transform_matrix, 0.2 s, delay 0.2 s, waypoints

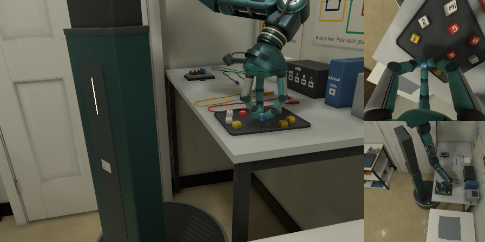R 58 -360 47, 0 0 -100, 92 -38 0, 15, tips 0 -16 152, 14 8 153, -13 8 153. Base. Camera -521 -652 269, 67 65 -36, 68 -73 -4
matrix: 0.381 0.925 0.001 0.058 0.925 -0.381 0.001 -0.360 0.001 0.000 -1.000 0.047; gripper: 0.015; thumb: 0.000 -0.016 0.152; index: 0.014 0.008 0.153; middle: -0.013 0.008 0.153
base: 0.000 0.000 0.000

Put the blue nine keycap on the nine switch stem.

matrix: 0.376 0.927 -0.001 0.074 0.927 -0.376 0.000 -0.346 0.000 -0.001 -1.000 0.077; gripper: 0.001; thumb: 0.000 -0.014 0.152; index: 0.008 0.005 0.151; middle: -0.008 0.005 0.150
